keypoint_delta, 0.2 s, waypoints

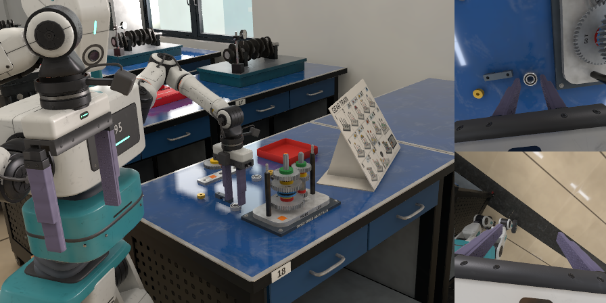R -220 333 675, 0 100 0, -34 0 -94, 128. L -19 695 1485, 0 100 0, 67 0 -74, 46. Base. Camera 731, -2 34 94, 100 6 0

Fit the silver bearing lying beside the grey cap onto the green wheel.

R500500500 L500514500497500503503501497 B500500500
